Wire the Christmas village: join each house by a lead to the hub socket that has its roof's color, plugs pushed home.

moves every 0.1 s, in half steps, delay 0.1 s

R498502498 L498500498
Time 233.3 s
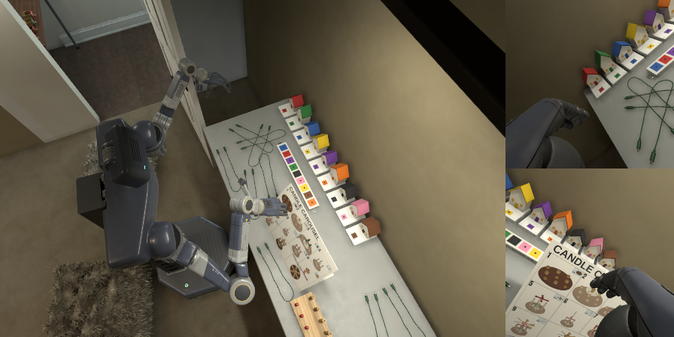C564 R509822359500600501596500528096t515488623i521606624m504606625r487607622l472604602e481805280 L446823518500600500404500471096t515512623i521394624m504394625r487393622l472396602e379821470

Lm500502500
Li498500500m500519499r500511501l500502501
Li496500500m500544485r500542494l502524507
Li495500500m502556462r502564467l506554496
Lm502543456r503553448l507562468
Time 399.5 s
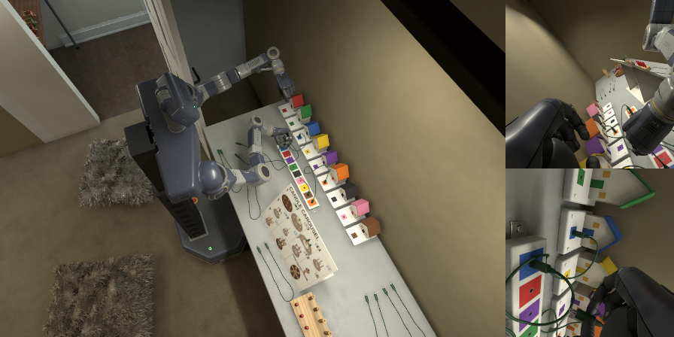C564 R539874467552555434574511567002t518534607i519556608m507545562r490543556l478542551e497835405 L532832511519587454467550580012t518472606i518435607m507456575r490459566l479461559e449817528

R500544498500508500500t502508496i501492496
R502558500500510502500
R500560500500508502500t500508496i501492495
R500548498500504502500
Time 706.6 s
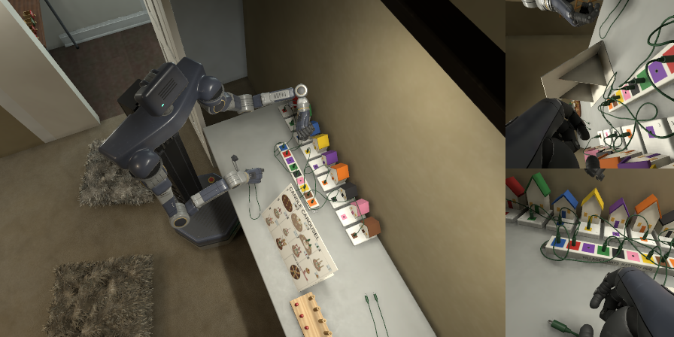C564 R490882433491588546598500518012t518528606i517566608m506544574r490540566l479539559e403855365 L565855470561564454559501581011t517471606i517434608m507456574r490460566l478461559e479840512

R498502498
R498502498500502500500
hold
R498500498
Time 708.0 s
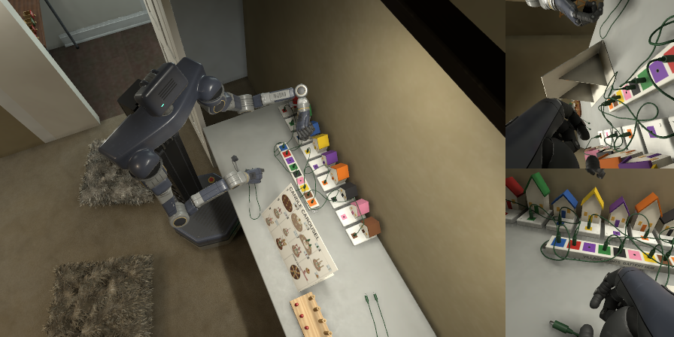C564 R490883433492588546599500517012t518528606i517566608m506544574r490540566l479539559e402855366 L565855470561564454559501581011t517471606i517434608m507456574r490460566l478461559e479840512

R492558527500502500500 L496502500
R492566531
R492564531500502498500
R494556525
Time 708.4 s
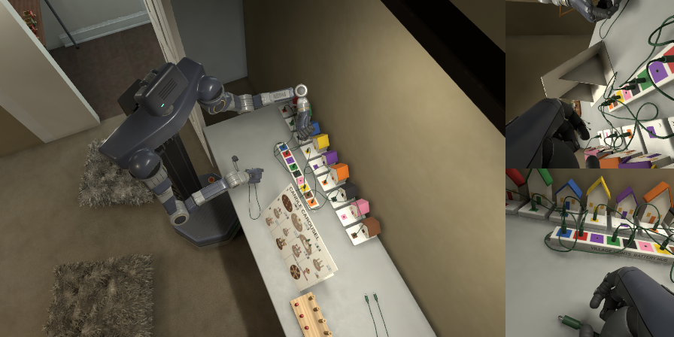C564 R490895440492588546599500516012t518528606i517566608m506544574r490540566l479539559e401856369 L565855470561564454559501581011t517471606i517434608m507456574r490460566l478461559e479840512

R495542518 L498500498
R497526512500502500500
R494518504
hold
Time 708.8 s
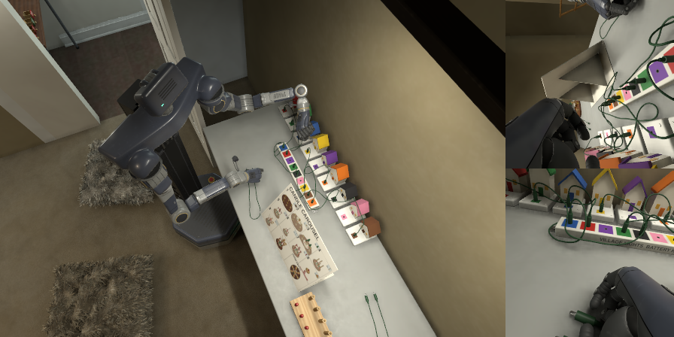C564 R489902443493588547599500515011t519529605i517566608m506544574r490540566l479539559e403856370 L565855470561564454559501581011t517471606i517434608m507456574r490460566l478461559e479840512

Rt497499502
Rt496498502
Rt495498502
Rt494492503i500505500
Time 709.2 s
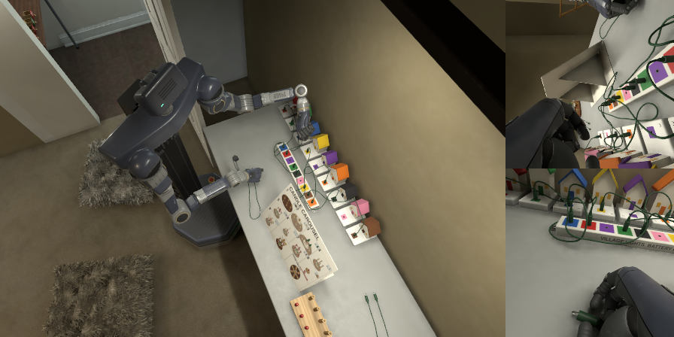C564 R489902443492588546599501515010t520530606i517566608m506544574r490540566l479539559e403856370 L565855470561564454559501581011t517471606i517434608m506456574r490460566l478461559e479840512

R492512499t493484503i498513500
R490510499t492481503
R488510499t491483500
R486512497t490490498e482502503
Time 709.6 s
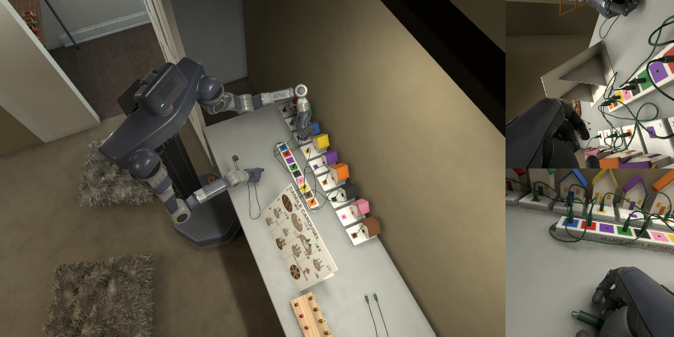C564 R489901443492588547599501515030t519515608i516577608m506544574r490540566l479539559e402857370 L565855470561564454559501581011t517471606i517434608m506456574r490460566l478461559e479840512

R484514495t490495497e478504506
R482516495e477506510
R484514499t495500497
R490502501t501502498
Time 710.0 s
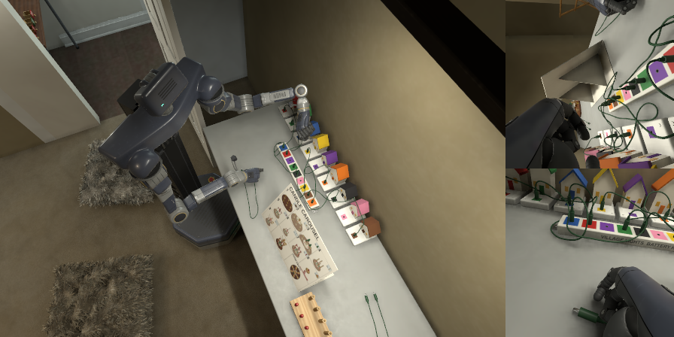C564 R486902443492588546599501515036t510510608i516579608m506544574r490540566l479539559e399857371 L565855470561564454559501581011t517471606i517434608m507456574r490460566l478461559e479840512

R494494500t502502498
R498486500t503502498
R500488498t504502499
Rt504501500
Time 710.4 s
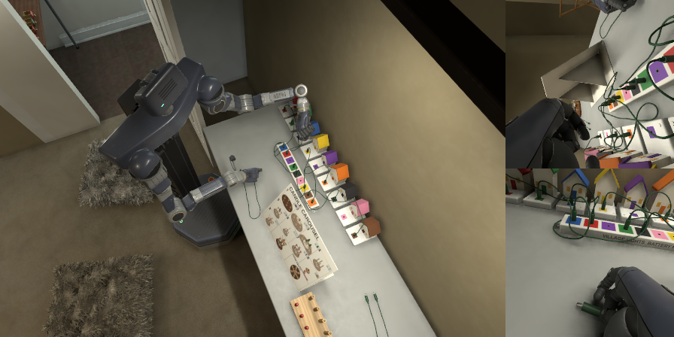C564 R486900443493588546599500515032t512514607i516579608m506544574r490540566l479539559e397858372 L565855470561564454559501581011t517471606i517434608m507456574r490460566l478461559e479840512

Rt503501500
hold
hold
hold
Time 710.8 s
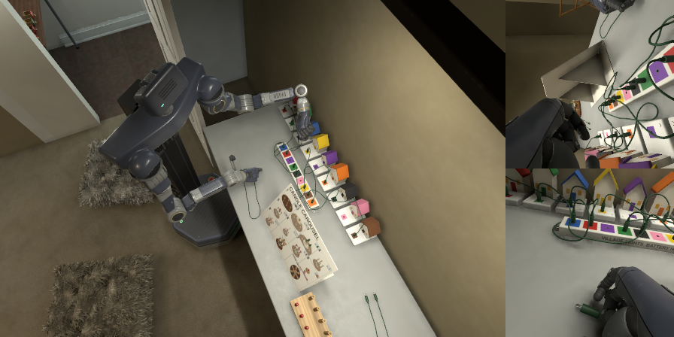C564 R486900443493588546599500515031t516516607i516579608m506544574r490540566l479539559e397858372 L565855470561564454559501581011t517471606i517434608m506456574r490460566l478461559e479840512

R498502500
hold
R498502500
hold
hold
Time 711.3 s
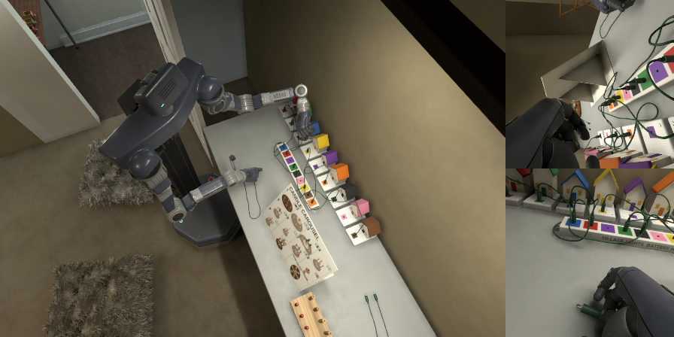C564 R486900443493588546599500515031t516516607i516579608m506544574r490540566l479539559e398858372 L565855470561564454559501581011t517471606i517434608m507456574r490460566l478461559e479840512

Ri500499500
R504502500t501508499i501491499
R510500501t502511500i502488500
R512500501t502511500i502489500
R512502501t501505498i501495498m500500499r500500499
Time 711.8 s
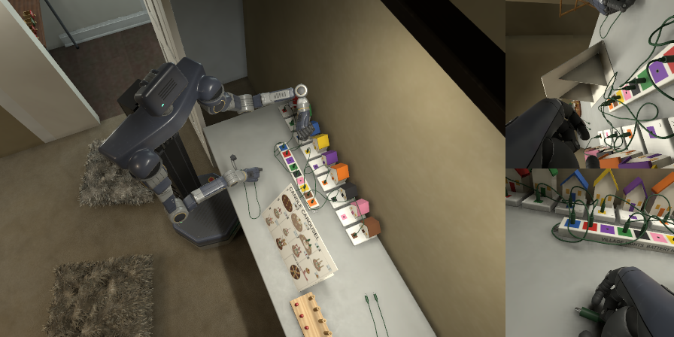C564 R488900443493588546599500515016t517525607i517568608m506544574r490540566l479539559e401857370 L565855470561564454559501581011t517471606i517434608m506456574r490460566l478461559e479840512

R506504502t499496500i500498500m500500501r500499500
R502506500t500501500r500499500
R498510500t500505498i502489496m500500499r500500499l500500499
R498512500t500501500i500499500m499500500r500501500l500500501
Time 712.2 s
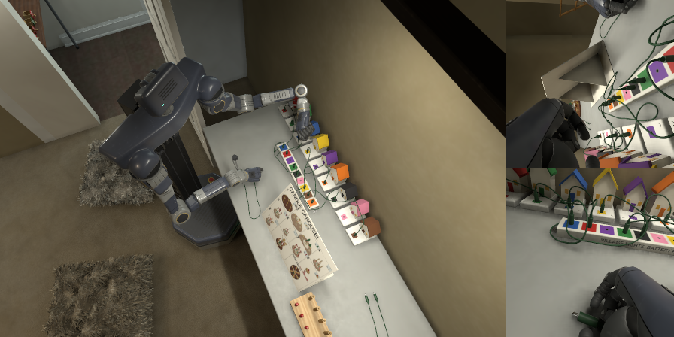C564 R489901444493588546599500515012t517527606i518564607m506544574r490540566l479539559e403856370 L565855470561564454559501581011t517471606i517434608m507456574r490460566l478461559e479840512

R498514500t500504499i500496499m500500499l500499500
R498514498t500499501i498506502m500500501r500500501l500500501
R496510498i499503501
hold
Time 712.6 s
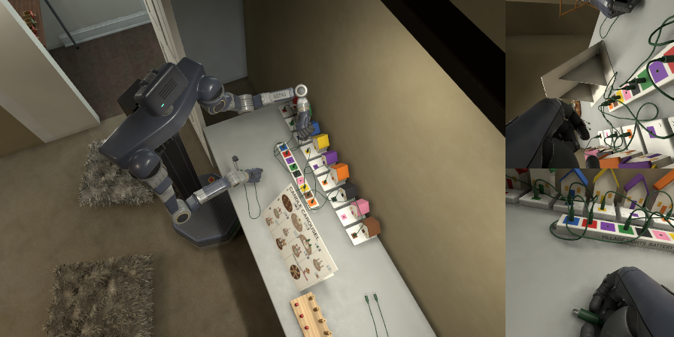C564 R489903444493588546599500515010t517529606i518564607m506544574r490540566l479539560e403856370 L565855470561564454559501581011t517471606i517434608m506456574r490460566l478461559e479840512

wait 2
Rt500504500i500495500
hold
R498504500
Rt500503500i500495500
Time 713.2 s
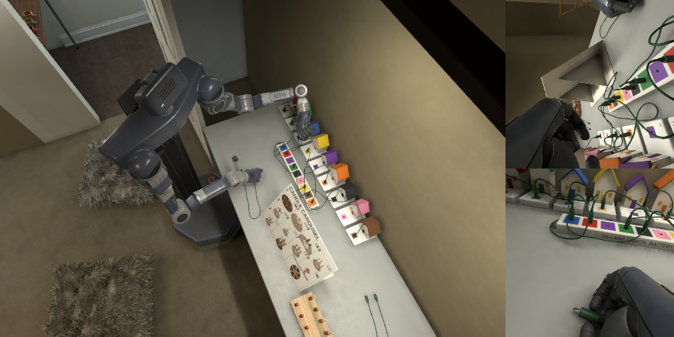C564 R489903444493588546599500515006t517531606i518561608m506544574r490540566l479539560e403856370 L565855470561564454559501581011t517471606i517434608m506456574r490460566l478461559e479840512

hold
Ri501496500
R498506498t500499500i500499500
Rt500501499i500498499m500500499r500500499l500500499
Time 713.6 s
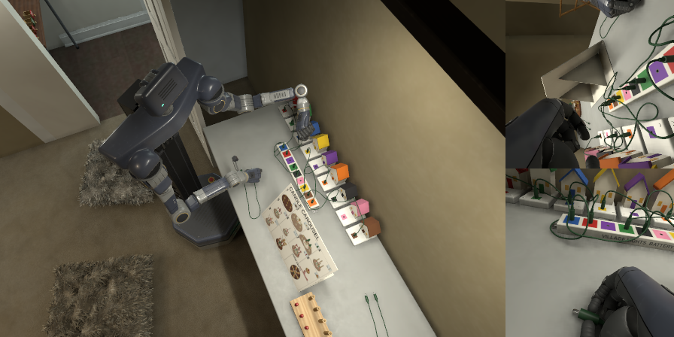C564 R489904444493588546599500515003t518533606i519558608m506544574r490540566l479539560e403856370 L565855470561564454559501581011t517471606i517434608m507456574r490460566l478461559e479840512

Rt500504498i500496498m500500497r500500497l500500497
Rt500506497i501495497l501500497
Rt500505498m500500497r500500497
Rt500506498i501494498m500500497r500500497l501501498
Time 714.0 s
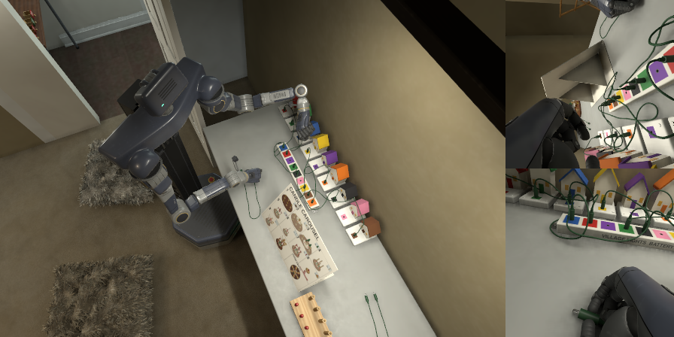C564 R489904444493588546599500515001t518534605i519557607m506544572r490540564l479539557e403856370 L565855470561564454559501581011t517471606i517434608m507456574r490460566l478461559e479840512

R498502500m500500497r500500497l500500498
Rm500500497r500500497l500500498
Rm500500497r500500497l500500498
R498486496 L495498488502494502500
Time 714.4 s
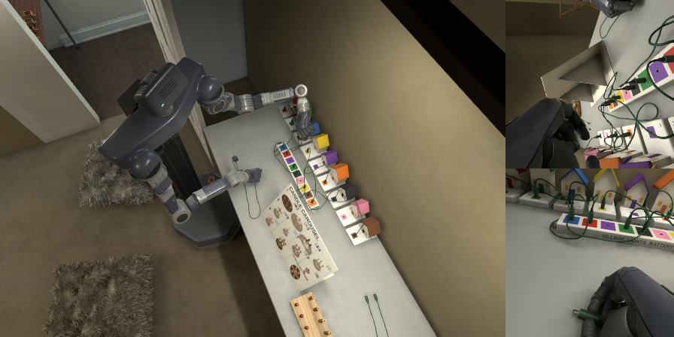C564 R489904444493588546599500515001t518535606i519557607m506544568r490540560l479540555e403856370 L565855470561564454559501581011t517471606i517434608m506456574r490460566l478461559e479840512

R497458492i501494497m500500497r500501497l500501498 L492490469504484506500
R494428478490502495500t501503499i501496498m500500497l500501498 L488484445507472512500
R489412455475504490500t501501499i501498499 L484478427509462515500
R485414435463508489500t501502499i501497499m500501499r499502499 L482474419507458517500
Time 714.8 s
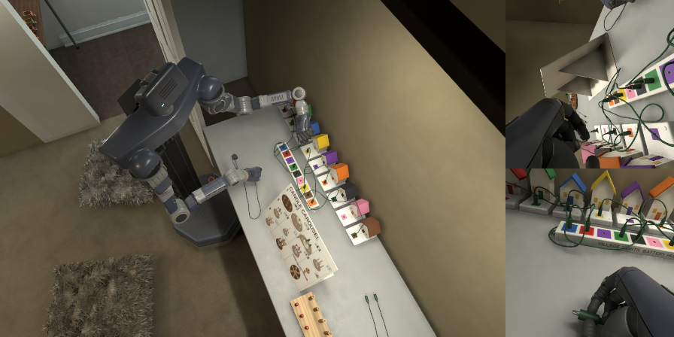C564 R489892440495591541599499515001t518534606i519557608m507544564r491541557l479541552e399857371 L563853462563570467546501589011t517471606i517434608m507456574r490460566l478461559e476844508

R484426421455510487500t500503498i500496498e500498494 L482474419505458518500e507504485
R485442415449510486500t500504498i500495497l500501500 L484476421505458518500
R487454411445508486500t500505498i501494497m500500499r500501499l500501499 L486478423503458518500
R487460409441508488500 L484476423499458518500
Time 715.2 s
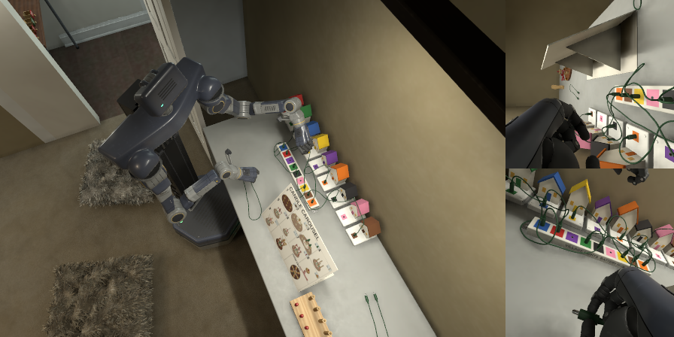C564 R486877422506600508599493509001t518535606i518557608m506545564r490542557l478541552e398857371 L560848445560579491516499599011t517471606i517434608m507456574r490460566l478461559e479845504

R491462406441508490500i501494497e526492474 L484476423498458520500
R493464406441508492500t501507497i501493496e532488467 L486476423498458520500
R497464402441508494500i501493497e533486465 L486478423498458520500
R499464402444508496500e533484465 L486476423495456518500
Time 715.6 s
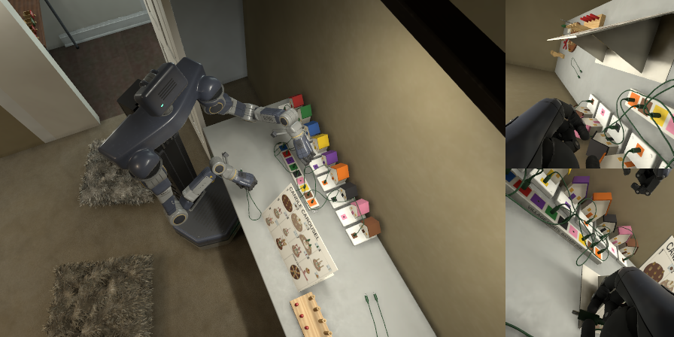C564 R484869400511593465599491507001t518535606i519556608m507545563r490543556l478542551e402855365 L557842429548588508484500599011t517471606i517434608m507456574r490460566l478461559e490840496

R501466404444510498500 L486476423493456519500
R505466405446510500500 L487480433493462515500
R507468407448510502500 L490486451495472510500
R506472421456510503500t501504499i501496498 L494490472496484506500
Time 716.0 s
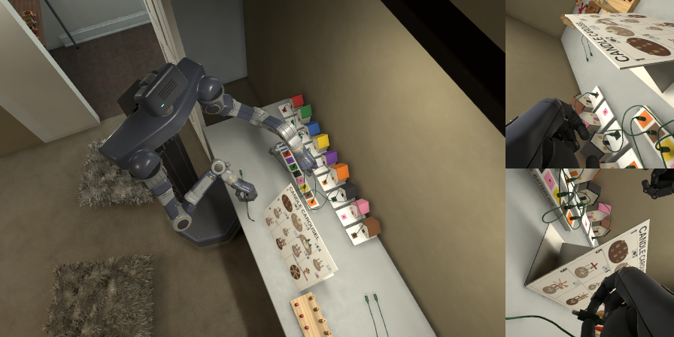C564 R485860377508571430600492503001t518534606i519556608m507545563r490543556l478542551e407852358 L554838414533593516456500590011t517471606i517434608m507456574r490460566l478461559e500835485

R506480443468508502500t501503499i501497498m500500501r500500501l501500501 L495496490
R504488468482504501500m500500502l501499501 L496500498498498500500
R499496488492502501500r500499502l501499502
Rm500500502
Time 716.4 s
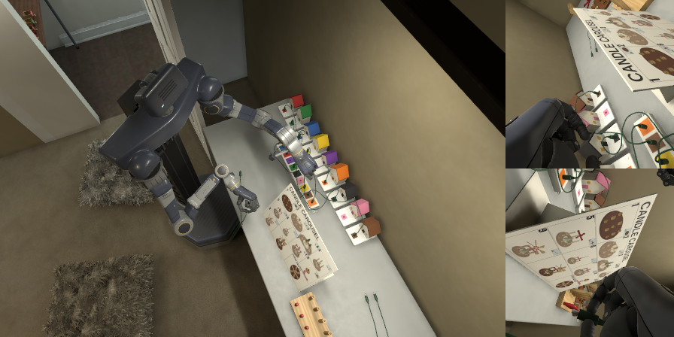C564 R486855366503555417600495500002t518534606i519556608m506544564r490543557l479541552e409850354 L553837412530594517451500587011t517471606i517434608m507456574r490460566l478461559e500834483

hold
hold
hold
hold
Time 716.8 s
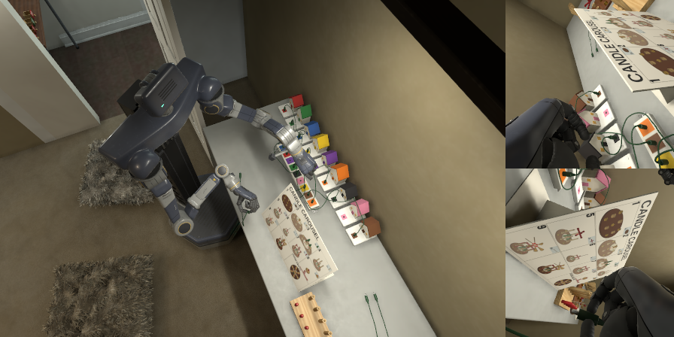C564 R486855366502554416600495499002t518534606i519556608m506544566r490542558l479541553e409850354 L553837412530594516451500587011t517471606i517434608m507456574r490460566l478461559e500835483

L498502502
hold
hold
L498502500
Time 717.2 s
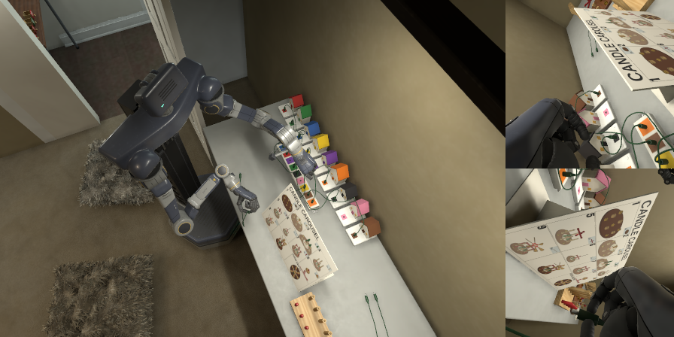C564 R486855366502555416600495499002t518534606i519556608m506544566r490542558l479541553e409850354 L553837412530594516452500587011t517471606i517434608m507456574r490460566l478461559e500835483

hold
B500500501
B500499507
B501498518
B502497532
B503496545
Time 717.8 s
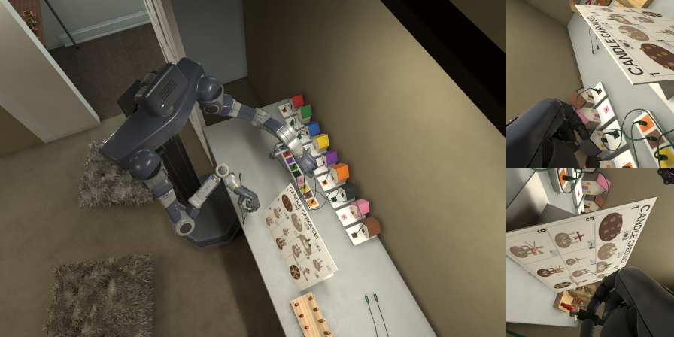C564 R489855369505555416600495503002t518534606i519556608m506544566r490542558l479541553e413850354 L554837417529594518448500586011t517471606i517434608m507456574r490460566l478461559e498835488

B503495555
B503495563
B503494569
B504494573
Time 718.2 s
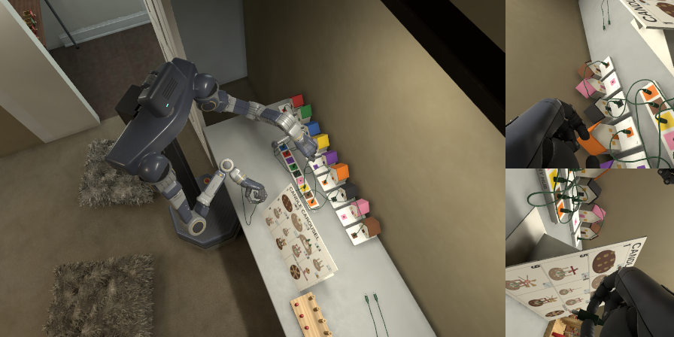C564 R500855383520555419598495521002t518534606i519556608m506544566r490542558l479541553e429850355 L556837441526594522434500575011t517471606i517434608m507456574r490460566l478461559e487835502

B504494574
B504494573
B504494569
B504494562
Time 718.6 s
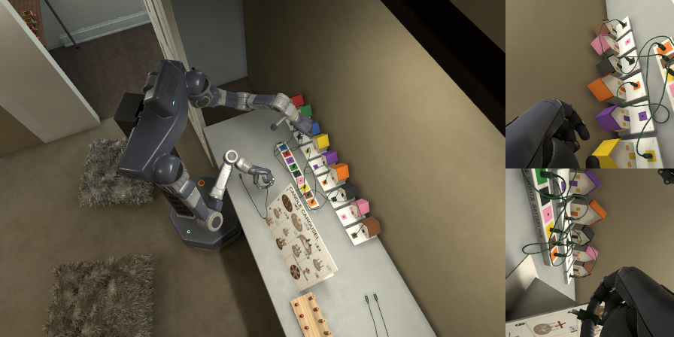C564 R511855403538555425591495542002t518534606i519556608m506544566r490542558l479541553e448850360 L552837473520594527419500559011t517471606i517434608m507456574r490460566l478461559e472835517

B503495553
B502496543
B501498531
R498502498 B501499518
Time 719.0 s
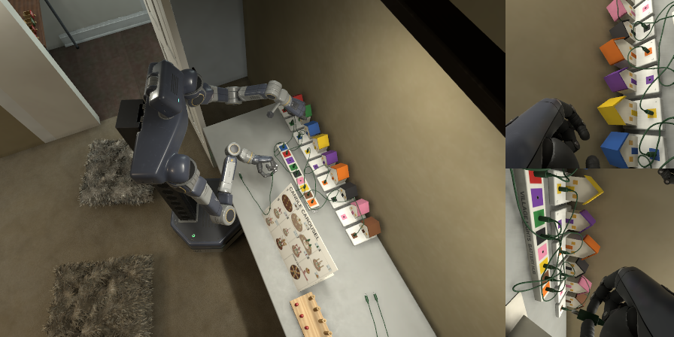C564 R515855418548555432583495555002t518534606i519556608m506544566r490542558l479541553e458850365 L546837493516594530411500546011t517471606i517434608m507456574r490460566l478461559e461835523

hold
hold
hold
hold
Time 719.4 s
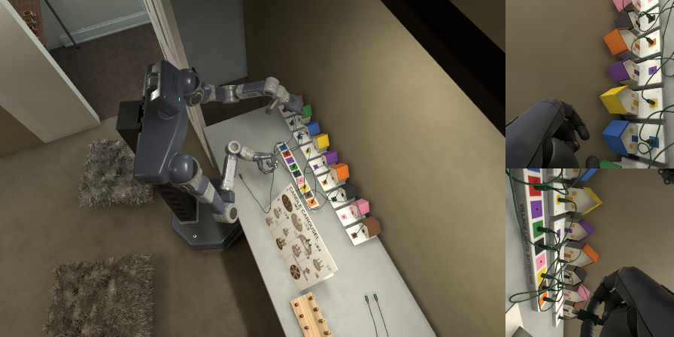C564 R516855420550555433582495557002t518534606i519556608m506544566r490542558l479541553e459850366 L545837496515594531410500544011t517471606i517434608m507456574r490460566l478461559e460835524

hold
R528502502500502500500
R564504503
R595508507498502502500
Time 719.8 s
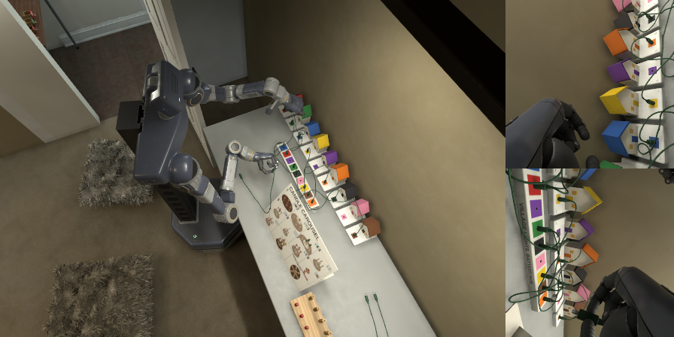C564 R520855420549554432583495556002t518534606i519556608m506544566r490542558l479541553e462849367 L544837496515594531410500544011t517471606i517434608m507456574r490460566l478461559e460835524

R613512509498502502500t501505498i500496498e563464517
R619518511i500495498m500500499e562460519
R613530509t501506497m500500498r500501499l500500499e550466520
R585554510502496498500t501507497i501494497r500501498
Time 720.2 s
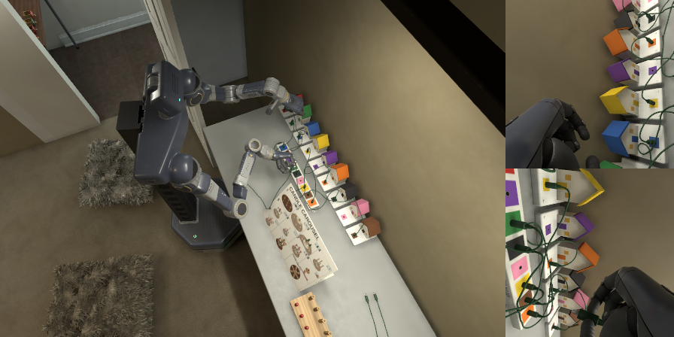C564 R545858422547554430584497554001t518534606i518556608m506544565r490542558l479541553e474841371 L545837496515594531410500544011t517471606i517434608m507456574r490460566l478461559e460835524

R555574508504492496500i501493496l500501498
R526574504t500507496m500501499
R506558502502496498500
R498532500t500506497i501494497
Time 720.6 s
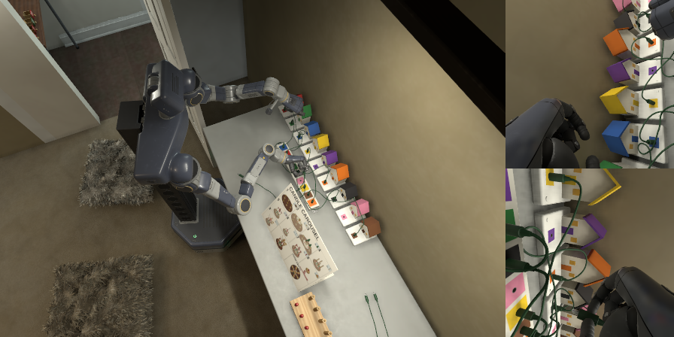C564 R556872423550554432582495557001t518535606i518556608m507545563r490543556l478542551e474842373 L544837496515594531410500544011t517471606i517434608m507456574r490460566l478461559e460835524

R496512498t501504498i501496498
Rt501503499i501497499m500499501r499500501l500499501
Rm500499502
Rt500503499r500499502l500499502
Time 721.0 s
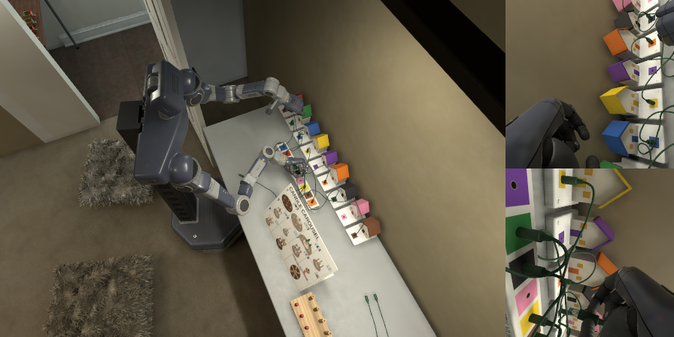C564 R556875423551554433582495557002t519534606i519556608m507545564r490543557l478541551e473843373 L544837496515594531410500544011t517471606i517434608m507456574r490460566l478461559e460835524

R498506500i500496498
R500524502498500502500
R500542504496500504500
R498554506496500506500
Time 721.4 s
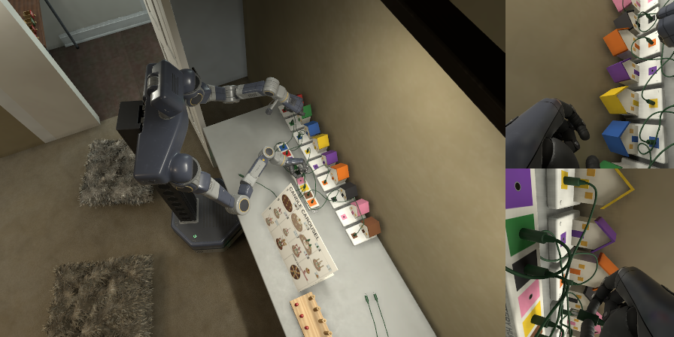C564 R556878424550554432582496558002t518534606i518556608m507544565r490542558l478541553e473843374 L544837496515594531410500544011t517471606i517434608m507456574r490460566l478461559e460835524

R498558504496500506500
R498546502498500504500
R498530500e506494506
R498516498
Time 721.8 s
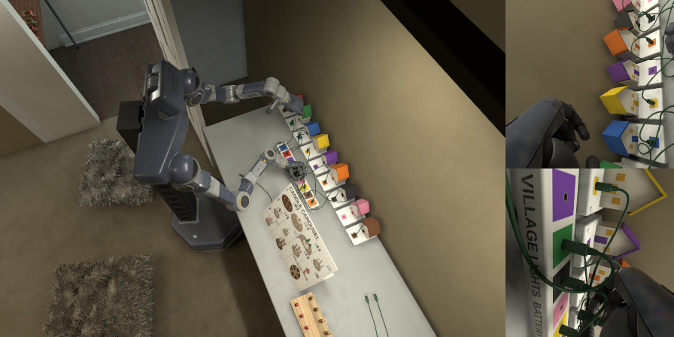C564 R556889425548555431582501557002t518534606i518556608m507544565r490542558l478541553e473843378 L545837496515594531410500544011t517471606i517434608m507456574r490460566l478461559e460835524

hold
hold
hold
R498506500
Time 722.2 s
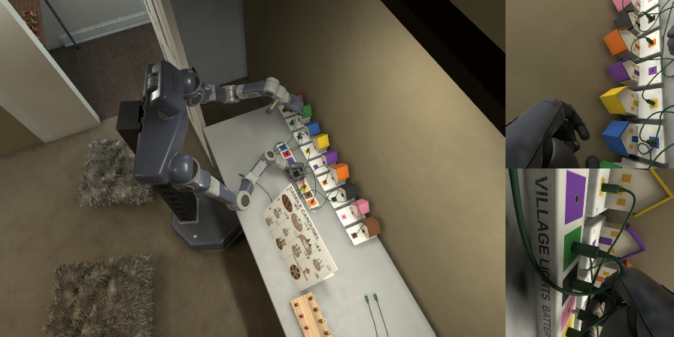C564 R556890424548555431582501557002t518534606i518556608m507544565r490542558l478541553e474842377 L544837496515594531410500544011t517471606i517434608m507456574r490460566l478461559e460835524

R498512500
R498512500
R498508500
Rt500505498i501495497m500500501
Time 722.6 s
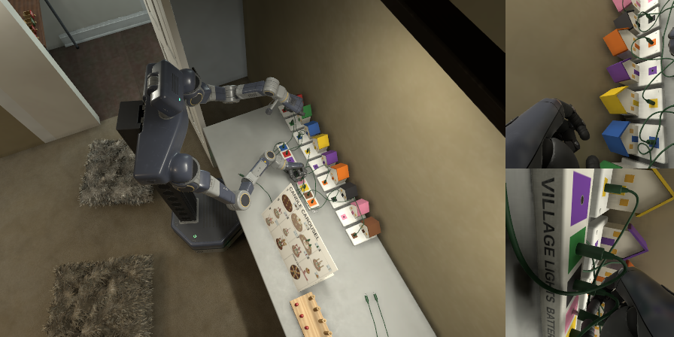C564 R556892425548555431582500557001t518534606i518556608m507544565r490542558l478541553e473843378 L544837496515594531410500544011t517471606i517434608m507456574r490460566l478461559e460835524

R498506498i501494497m500500499r500501499l501500499
Rt500506498l501501499
Rt501507497i502493496r500501498
R498504498500500502500t501508497i501492496m500501499l500501499
